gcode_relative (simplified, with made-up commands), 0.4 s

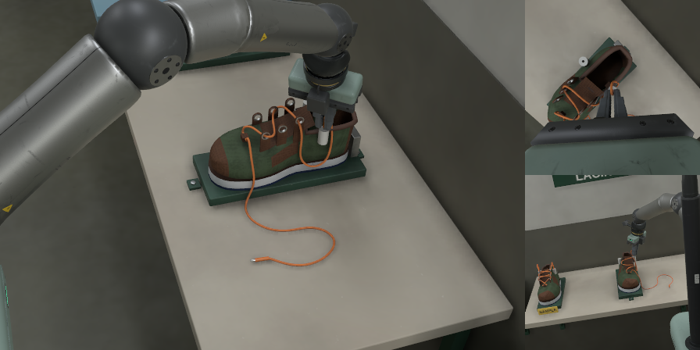R 693 284 152, 18 21 -96, 76 -65 0, 5. Camera 235 -607 932, 27 68 -68, 95 -32 5

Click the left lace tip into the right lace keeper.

G91 G1 X0.5 Y-0.5 Z-0.3 A0.0 B0.0 C0.0 S0.1
